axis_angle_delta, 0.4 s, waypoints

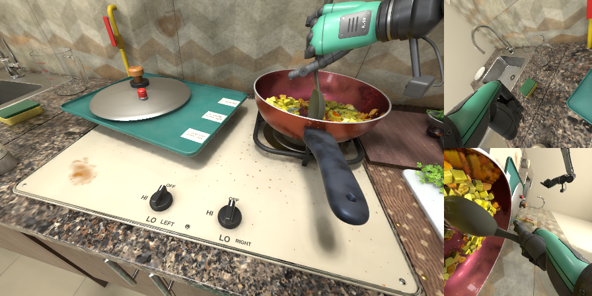R 664 -191 193, 89 3 -46, -3 100 -1, 0, tips 63 97 78, 23 46 56, 5 45 53, -12 43 49, -29 43 62. L 617 517 196, -2 0 -100, -71 -70 2, 0, tips 21 -44 81, 18 -48 124, 6 -44 74, -10 -40 66, -22 -38 60. Base. Head 0 24. Camera 218 0 302, 76 0 -65, 0 -100 0

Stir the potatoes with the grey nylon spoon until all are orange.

right position: 3.9 4.7 0.1; rotation: 0.75 -0.65 -0.11 0.3; thumb: 0.1 -0.1 0.1; index: 0.0 0.2 -0.1; middle: 0.0 0.2 0.0; ring: 0.0 0.1 -0.2; little: 0.0 0.0 -0.1
left position: 0.0 0.0 0.0; thumb: 0.0 -0.1 0.0; index: -0.1 0.0 -0.1; middle: 0.0 0.0 0.0; ring: 0.0 0.0 0.0; little: 0.0 0.0 0.0
base: 0.0 0.0 0.0
